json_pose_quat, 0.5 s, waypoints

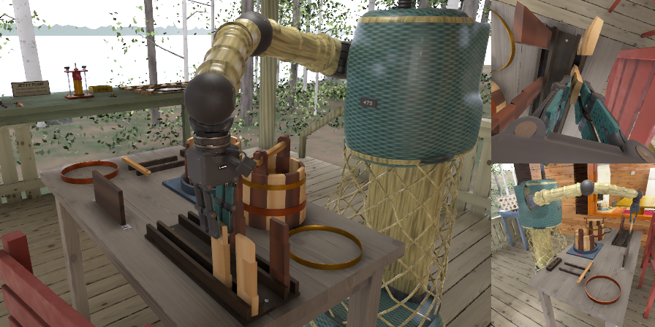R 932 158 933, -4 0 -100, 100 -5 -4, 18. Base. Camera 1326 687 1271, -63 -71 -32, -75 66 1
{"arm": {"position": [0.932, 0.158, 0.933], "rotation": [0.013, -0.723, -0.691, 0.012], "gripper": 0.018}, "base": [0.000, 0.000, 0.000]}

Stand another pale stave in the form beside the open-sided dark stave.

{"arm": {"position": [0.932, 0.158, 0.945], "gripper": 0.000}}
